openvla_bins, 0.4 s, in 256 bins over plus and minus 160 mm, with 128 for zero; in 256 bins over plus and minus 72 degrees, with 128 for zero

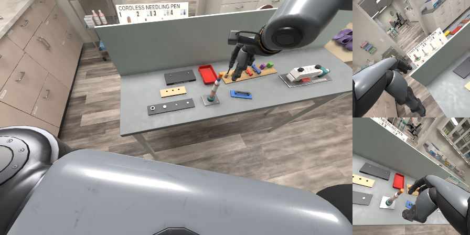R 203 -163 408, 1 46 89, 19 -87 45, 28, tips 17 16 123, 26 78 125, 6 44 75, -13 40 67. L -278 -342 296, 1 47 88, 9 88 -47, 96, tips 17 13 122, 29 -106 123, 6 -107 125, -18 -107 121. Base. Head 10 62. Camera 551, 0 -48 -88

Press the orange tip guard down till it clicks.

129 141 116 129 128 128 83 128 128 128 128 128 128 128 128 128 128 128 128 128 128 128 128 128 128 255 128 128 128 128 128 128 128 128 128 128 128 128 128 128 128 128 128
